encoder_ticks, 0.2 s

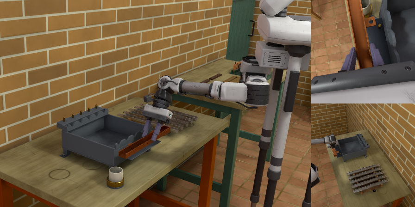R joints -90 99 93 117 116 85 -94, 662 342 141, 23 50 -84, 91 -42 -1, 34. Torso joints 628. Base. Camera 492 1777 792, 10 -94 -33, -99 -13 6
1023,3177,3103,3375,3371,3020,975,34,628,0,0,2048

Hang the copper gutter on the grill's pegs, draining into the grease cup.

1023,3177,3102,3377,3370,3021,974,25,628,0,0,2048
